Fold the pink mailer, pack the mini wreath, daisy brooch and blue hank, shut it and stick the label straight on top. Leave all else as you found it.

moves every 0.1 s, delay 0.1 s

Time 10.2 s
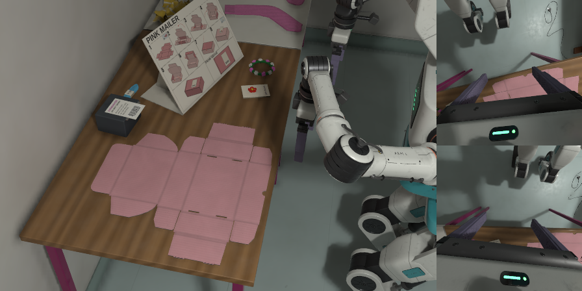C545 R591761605500600500467500406128e646705654 L557767526500600500467500406128e565704451

hold
B505500504
B516500515
B531501528
B544502540
R498501499 L498501499 B552502548
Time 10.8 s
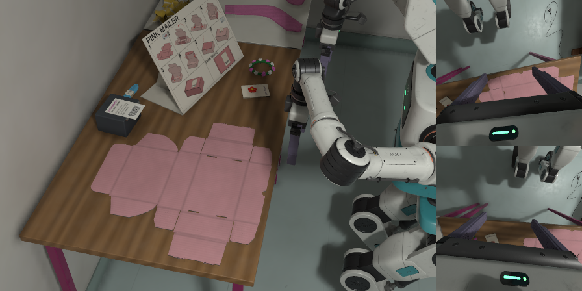C545 R577761603500600500473500404128e634705656 L548766522500600500473500404128e562704449

B555502551
B553502548
R500500500 B545502542
B534502532
B520501519
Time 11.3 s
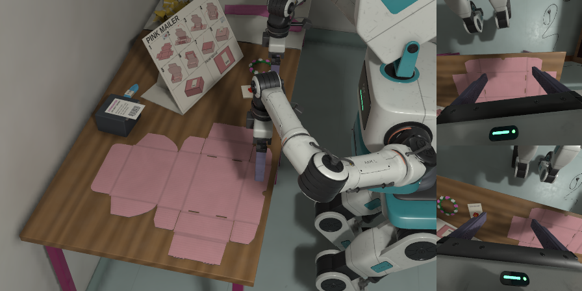C545 R537761593501600500490500400128e583705654 L523767508500600500490500400128e550704438

hold
R502499501 L502499502
hold
hold
hold
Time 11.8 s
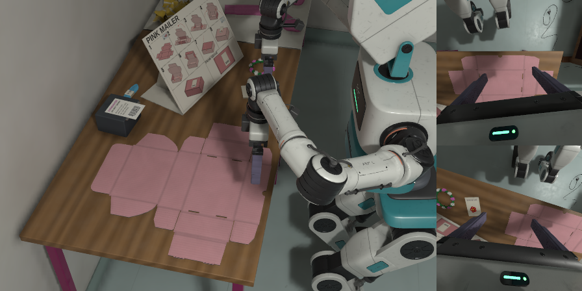C545 R534761591500600500492500400128e574705653 L521766506500600500492500400128e548704436

hold
R496503499499505501493 L496503498501495500493
R490508497497513502474 L490506496503490500475
R483514495495522503500 L481511492506482501500
R478518494493530503460 L474515489508474501469
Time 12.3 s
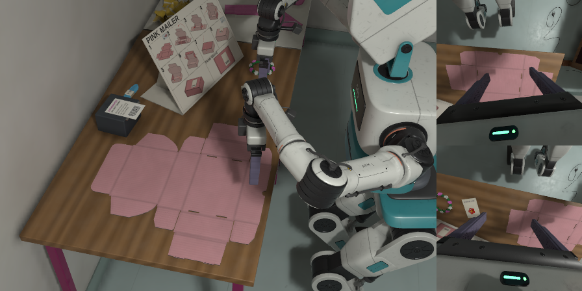C545 R530763590498600497479497402127e574706653 L518768505499600503504503400104e549706435

R474520493491534504464 L470518488509470500500
R472521492491536504466e499507502 L468519488510468500479
R472521492490536504500e499506501 L467518487510467500500
R473520492489536504480 L467518486510468500480
R473520493488536503500 L467518487511468499500e506512489
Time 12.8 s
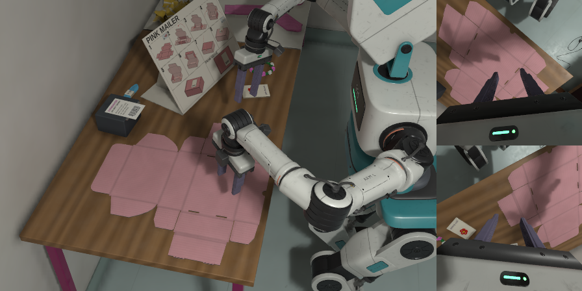C545 R515775586485598486424479439052e573711654 L500778498493598519559520422051e552714427

R473520493487536502479 L467517487512468498479e505511491
R472519492486535501500 L467517486512469496500e503512494
R472519493485534500489 L467517486513469495489e501514496
R472519494484534499500 L467516486514470494500e499514498
R473518494482534498497 L467515486514470493497
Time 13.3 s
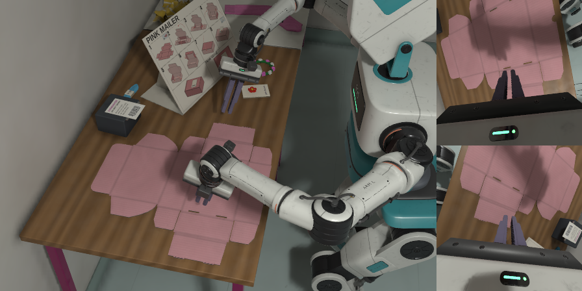C545 R500786582471592476404472507011e571717654 L482788490484592535594525476010e554721423

R473518494481533498500 L467515486515470492500
R473517494481533498495 L467515486515471492495
R474517494482532497500 L468514486514473492500
R476516495483529497500 L471513487513475493500
R482511496486522499500 L479510491510482495500
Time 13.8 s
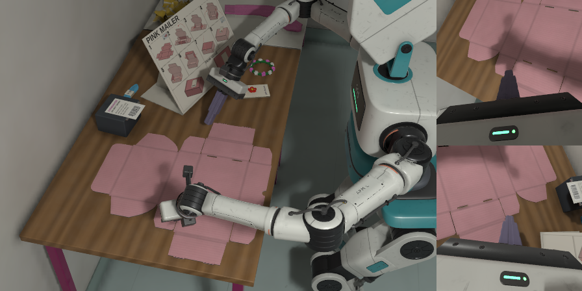C545 R485796579457584467428490569000e567725653 L464797482475584549593507535000e551729425

R489506498491514500500e498503498 L487506495506489497500
R494503500496507500500e499500499 L493502497503494499500e500501501
hold
L500499500
hold
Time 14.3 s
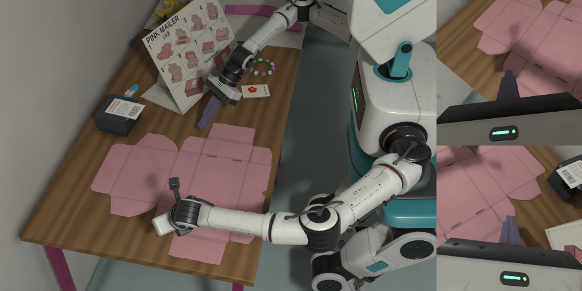C545 R481799578452581466442500582000e566728652 L458799480471581551587500549000e550732426

hold
hold
hold
L501500501
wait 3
R500508500 L500508499
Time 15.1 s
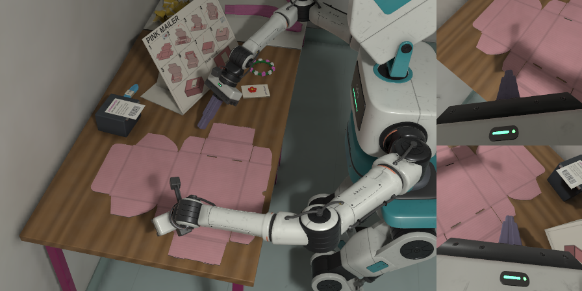C545 R481799578452581466442500582000e566728652 L459799480471581551587500549000e550732426

R500516500 L500516499
R501520499 L500520500
R502518499 L502518501
R507512499 L507512500
R512505499 L512505499
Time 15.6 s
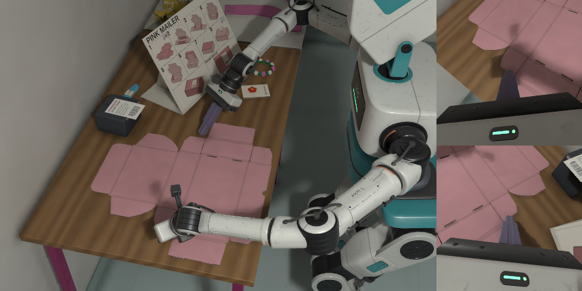C545 R481807578452581466442500582000e565731651 L459807480471581551587500549000e550736426

R521502501 L521501501
R529502504 L530502503
R534502505e519498516 L535502505
R536503505e520497516 L537502505
R537503505 L538502505
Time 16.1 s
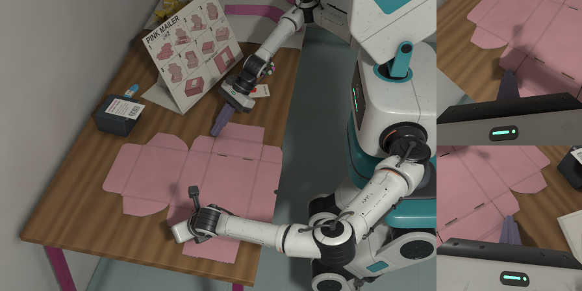C545 R493807579451580466442499582000e572731657 L471808481470581551587501550000e558734417

R538503505 L538502505
R537503505 L538502506
R536504504 L536502506e519494487
R530504504 L530502505
R523503503 L522501504
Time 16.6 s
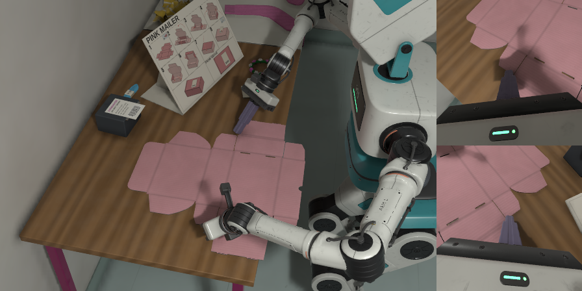C545 R512807581451580466442499582000e585732665 L491807483469580551587502550000e571732408

R511502502 L510496503
R500498502 L501489504499501498511
R494488502500499499500 L504483513497505499500
R491479502499499500500 L516483522494510499529
R483478506496497503500e506491503 L528491530492514499500e493495503
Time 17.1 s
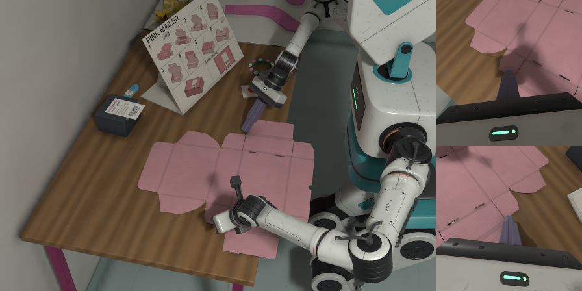C545 R517805583452581466442500581000e589732667 L497803487472582550588501547001e573730407

R472483508493494506500e510494502 L536498536490517500523e481490512
R467494508490492509500e507503504 L539501538489518499500
R468503506488491511500e504508502 L538500537490518498513
R476507504489491512500 L532501530492516498500
R484507501491493511500 L525500523495512499500
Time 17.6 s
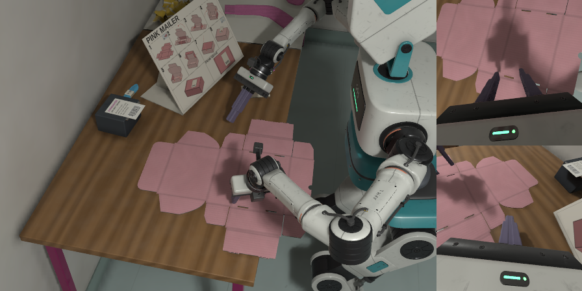C545 R503799586448568449432504574000e592731668 L517801506488591540598506517059e562725415

R488507500492494509500 L522499521496510498500
R488507499492494509500 L522499521496511498503
R488508499491494510500 L526500525495513498500
R490508499491494510500 L529500527495514498500
R493506500493495508500 L525499523496512498500
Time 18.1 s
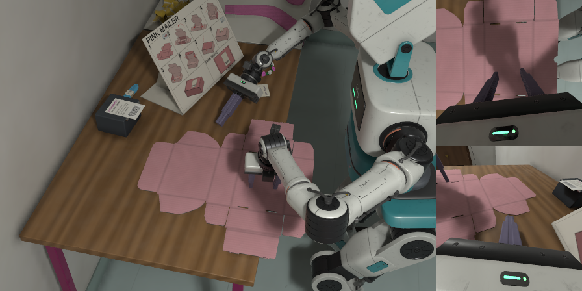C545 R495803586444548432423502564000e593745667 L530801519499595532600503493062e551721426

R495503499494496507500 L518499516497509498500
R497501499 L509499508498505499500
R499501499 L502500503
hold
hold
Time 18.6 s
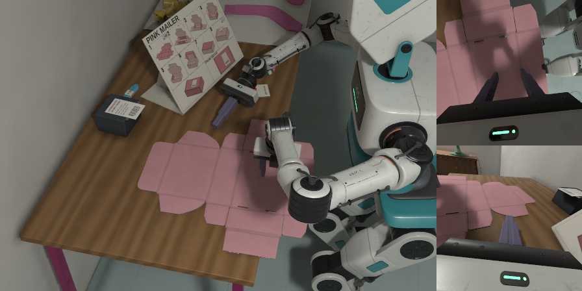C545 R492805586444536425420500560000e595756665 L539801526505596527598500478062e544720435

L500500500
hold
L500503500
R499500500 L499509500500499500500e499501502
R498501499500499500500 L498515500500498500500
R498501498 L498515500500498500500
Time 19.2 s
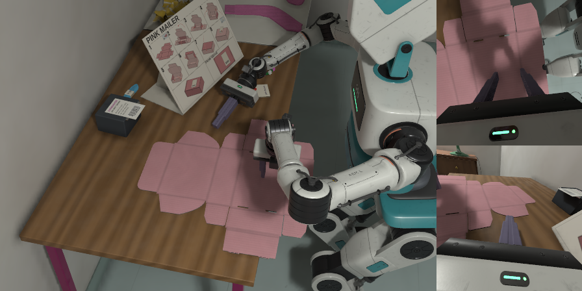C545 R492805586444536425420500560000e595756665 L539803526506596527598500479062e544720436

R498500498 L499515500
R498500498500499500500 L500513500
R498501498 L500509500501500501500
R497502498 L500509500501500505500
R497502498500499500500 L500509500501500508500
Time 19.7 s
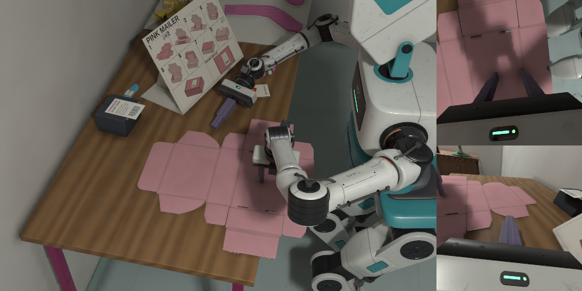C545 R491805585446536424419500558000e593757664 L538808526504596528598501481062e544723436

L500509500502500508500
R498501499 L499509500502500508500
R497501498 L499509500502500508500
R497501495 L499509501502500506500
R496501488
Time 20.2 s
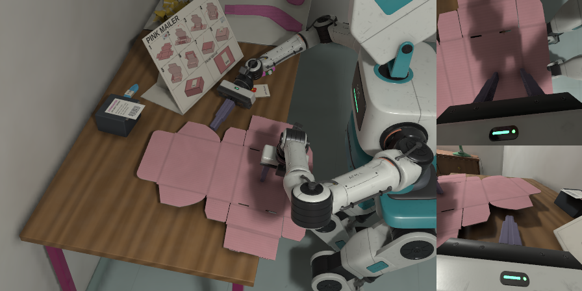C545 R490805584446536424418500557000e592757663 L538808526488594531597518481062e545723434

R495501478 L498509501500500500500
R493501466
R491500459498498501500
R490497459493495504500
R497491464489492507500e492529479 L498509501500500499500
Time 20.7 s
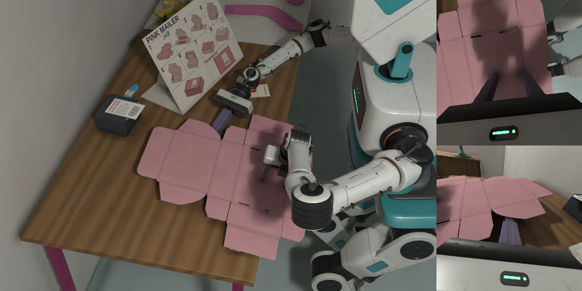C545 R487805569447534422417500556000e584760658 L538808526486594531596520481062e545723433

R513476467487486507500e498522485 L500510500499500495500
R530468472490481505500e500510493 L501510500499500491500
R549475472496477502500e499495502 L500510501499501490503
R556486474501477500500 L500510502498501490503
R545494483504483499500 L500510502498501491503
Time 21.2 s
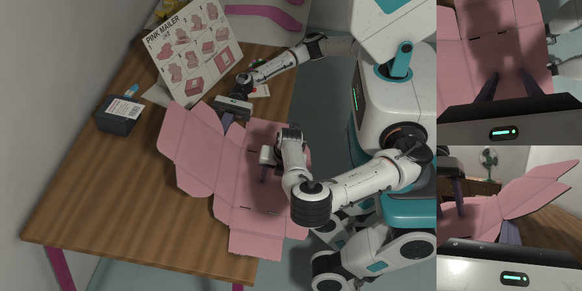C545 R497794554469516406405500531000e582767653 L538808526495596529598511482062e545722434

R525499491503491499500 L500510501499501493500
R502499497500499500500 L500510501500501495500
R482501502497506500500 Le498503503
R463506508496514500500
R454513515498520500500
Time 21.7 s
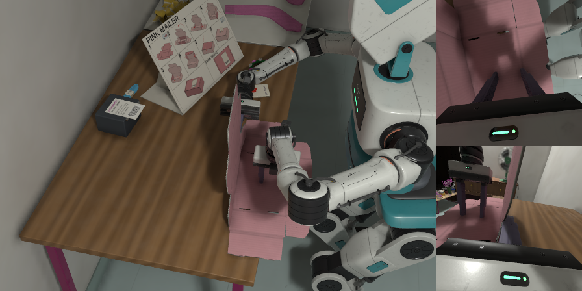C545 R505793551480519404402499520000e582766653 L538808526503596527598502482064e544722436

R456522522505523497500
R467525530511522494500 L501506501
R486521540512516494500 L501497501
R499513542510510494500e510469521 L503488494503497497500
R504506532e509479514 L508480477510487492500
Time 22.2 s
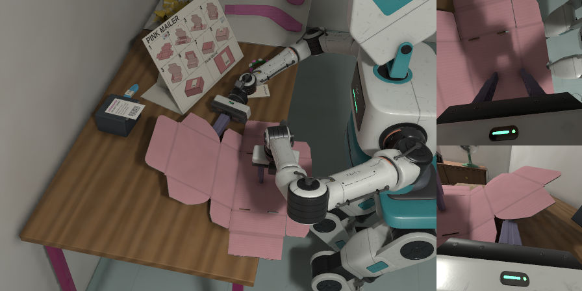C545 R486804565449530420416500554000e584763656 L538807526505596527598500481065e543722437

R504502518502501499500e508493507 L511480460516479487500e556510432
R502502507 L512486454519476485500e574516430
L512490454520475484494
L512491452521473482500
L512491450521472480500
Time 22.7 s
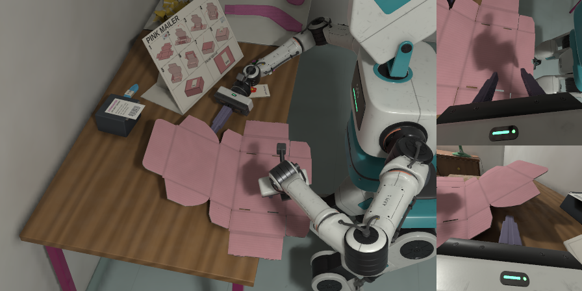C545 R488805575447536423418500557000e587758660 L544798506510582556596477515065e576728406

L513492451521473480500
L514494454522473480496e573507496
L516496458522474479500e562508503
L518498464523475478500
L524504477524477476500
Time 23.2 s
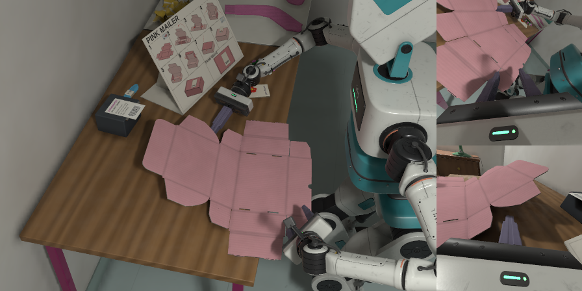C545 R488806575447536423418500557000e587758660 L551794480496548588562433540055e620734398

L530512492524481476500e519496504
L533519512523487478500e490492497
L532523530521492480497e457496492
L524523540518494483500e428504492
L516521542513496487500e418516500
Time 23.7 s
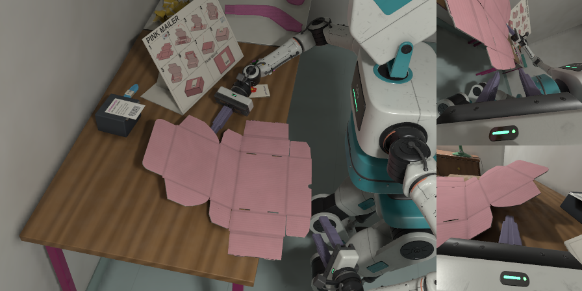C545 R488806575447536423418500557000e587758660 L568802480479511597515402514055e621732398

L507517535508497491500e440522507
L501510525504499495500
L499504513
hold
hold
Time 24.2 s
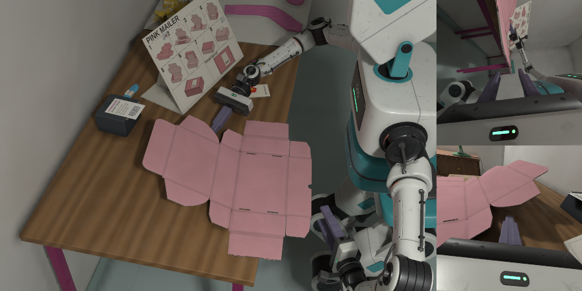C545 R488806575447536423418500557000e587758660 L572809497476500597500400500052e593741400

hold
hold
L491500505500499500494
L481500510500498500484e495506502
L473499515500497500500e494509503
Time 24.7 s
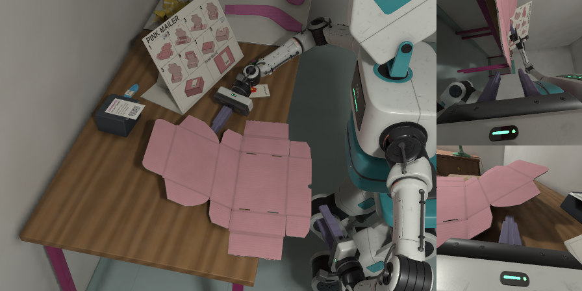C545 R488806575447536423418500557000e587758660 L570809497475500597500400500052e593741400

L469500517500496499484e491510504
L471500516500496499500e491509504
L477500512500497500470e496509503
L488500506
hold
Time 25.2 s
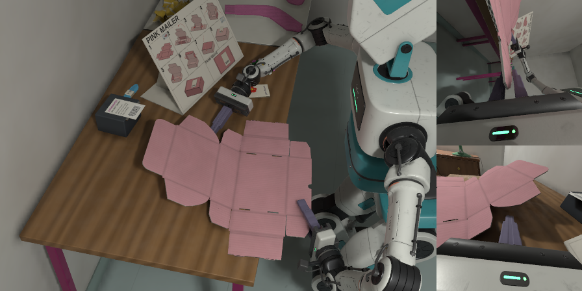C545 R488806575447536423418500557000e587758660 L555809506470500595499400500008e589746402

L499500500
R500500499
R498500492500499500500
R494500482500498500500
R490500471500496500500
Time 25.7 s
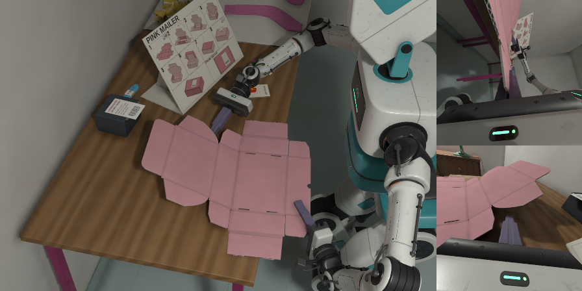C545 R487806572448536423417500556000e586758660 L554809506469500595500400500002e589747402

R488498464498495501500
R490490463492491505500
R494480467486487508500
R504468475486486507500
R515460483490486504500
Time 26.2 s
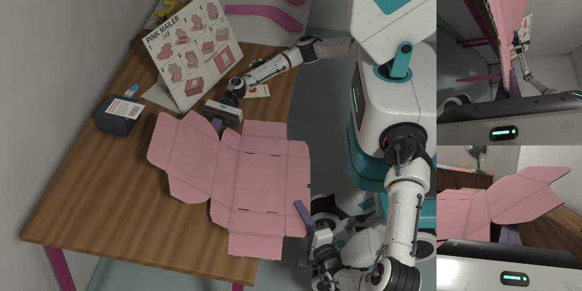C545 R483799554460520411409500541000e576768648 L554809506468499595500400499002e589747402

R528461487494485501500
R539470489498483497500 L501500500499501499500
R546487488503484490500e497479511
R549502486507485482500 L499501500
R547513485512487478500
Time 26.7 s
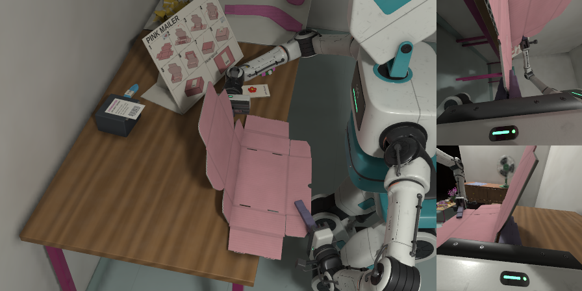C545 R502785547489518402401510513000e574763649 L555809506470500595499400499002e589747402

R541519486516489477500
R531519489514492481500
R524520491512495487500
R517516493509497492500
R512512494506498494500
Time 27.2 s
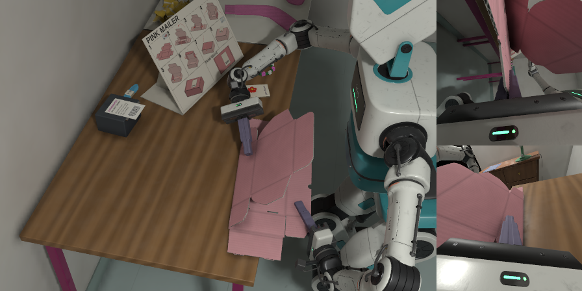C545 R520794541513540409409541505000e569754649 L555809506470500595499400500002e589746402

R507507496503498497500 L498497501500499497500
R505504496 L497496502499499493500
L497496501498498486500
L497494501497498480500
R502504500 L496493500496498474500
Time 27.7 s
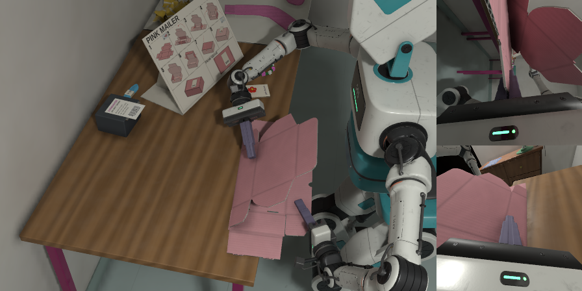C545 R522795540516543411410544505000e567753648 L555807506472507596483401502002e591743401

L495492500496498470500
L494493501496498470500
L494494501496498472500
L493495500496497473500
R500503500501500500500 L493496500496497473500
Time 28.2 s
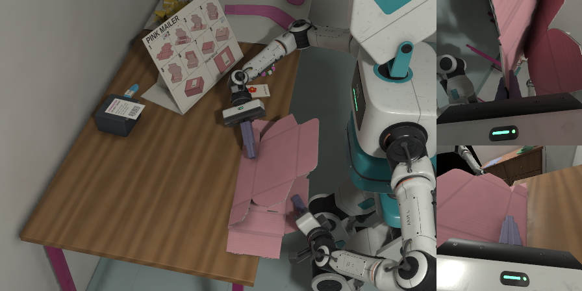C545 R522796540516543411410544505000e567753648 L553803506482527595436423510002e599735398

L493497500497497475500
L493498500497497478500
R497499501498500502500 L494500499497497484500
R490492504495501505500
R477484509490504511500 L496502500499498495500
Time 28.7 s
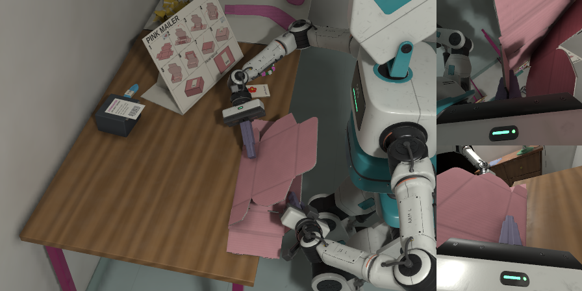C545 R521795540515541410410543504000e567753648 L551801507493537593413452513002e598735399

R461477515484508519500 L493501502499499493500
R451480522484511522500 L488501505498500488500
R447490530489513519500e509514501 L483500508497501482500
R446498534493515515500 L479501510497502479500e458501512
R446500535495516513500 L477501512497503478500e453499516
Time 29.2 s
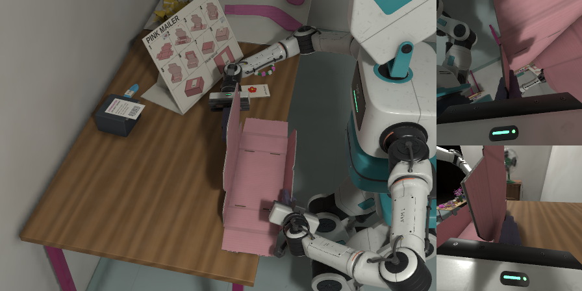C545 R498786552488520403402513515000e573760650 L545801509502541591405471515002e591736400

R456504533496517502500 L478502512497503480500
R472509529497519486500 L480502512498503484500
R487512525498521474500 L484502510499503490500
R498513520498520467500 L490503508499502495500
R505513518497518465500 L495504505
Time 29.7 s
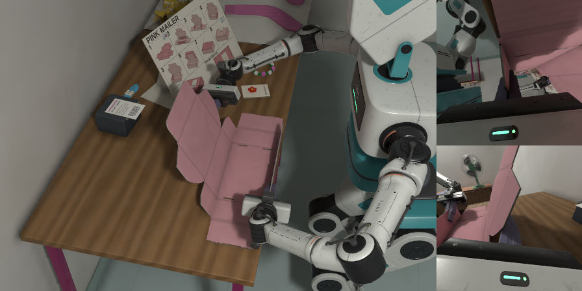C545 R481791568458522412418532547000e577761653 L534800515519543588402499521002e570735409

R509515518497517465500 L498505502
R511516520498517464500 L499506501500500499500
R513517521498517464500e502462510
R515517522497516465500e499463506
R516517522497516465500e498469503
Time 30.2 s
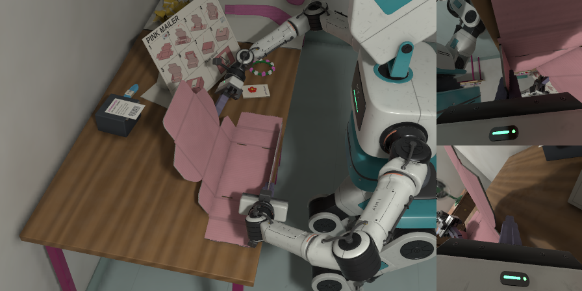C545 R487799579455549425475573563000e581743662 L534800516520543588402499522002e568735410

R516515517498513471500e501481502
R515512509499508482500e502489502
R511509503499503491500e501493501
R505504501e500498500 L500506500
Re500499500
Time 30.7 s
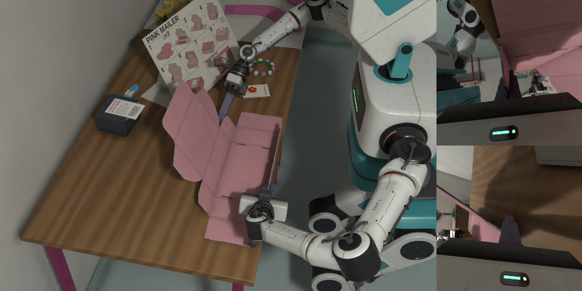C545 R495805585464561430513578561000e581733663 L534800516520543588402499522002e568735410

hold
R499501499
hold
hold
R499501499
hold
